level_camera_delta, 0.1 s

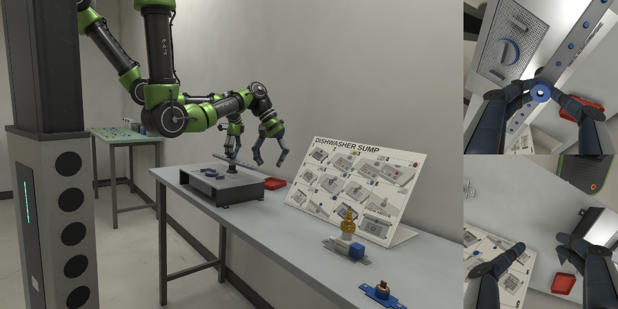R 139 219 997, 0 100 0, -91 0 41, 48, tips 0 -33 145, 12 32 147, -12 32 147. L 13 254 1282, -6 99 -11, 48 13 87, 20, tips 0 21 144, 12 -16 146, -12 -17 146. Base. Camera 413, 1 19 98, 100 -4 0

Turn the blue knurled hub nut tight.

R500500500500500500501t500500500i500500500m500500500 L503500499499550500485t500485494i500515494m500515494 B500500500
